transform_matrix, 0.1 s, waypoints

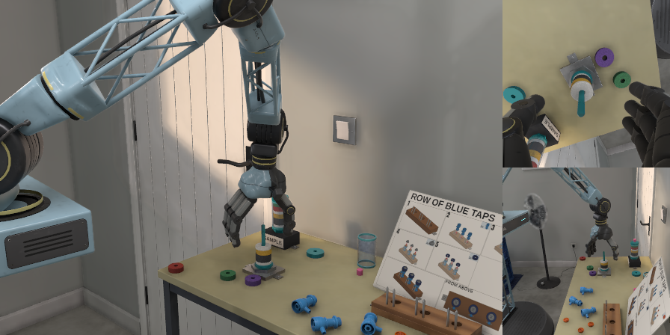R 685 49 844, 1 12 -99, -94 34 4, 123, tips 0 -76 177, 30 72 178, 0 70 178, -30 72 178. Camera -224 -1079 1387, 60 76 -25, 78 -62 -2
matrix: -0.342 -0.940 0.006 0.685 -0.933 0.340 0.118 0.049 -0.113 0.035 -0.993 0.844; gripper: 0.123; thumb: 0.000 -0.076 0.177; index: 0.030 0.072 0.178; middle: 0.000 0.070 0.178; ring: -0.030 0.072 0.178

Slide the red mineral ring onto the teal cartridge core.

matrix: -0.339 -0.941 0.006 0.666 -0.932 0.337 0.132 0.063 -0.126 0.039 -0.991 0.868; gripper: 0.108; thumb: 0.000 -0.070 0.176; index: 0.030 0.061 0.178; middle: 0.000 0.059 0.178; ring: -0.030 0.061 0.178
